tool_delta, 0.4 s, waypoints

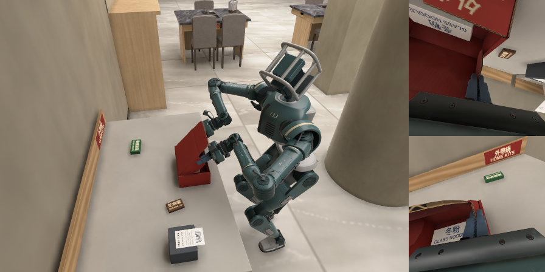R -72 879 1154, -87 48 -13, -12 5 99, 2. L -33 873 935, -86 47 -20, 26 7 -96, 2. Base. Camera 1810, 0 61 80, 100 1 0

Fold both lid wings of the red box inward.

R498496499501500499498 L502496500501500501498 B500500500
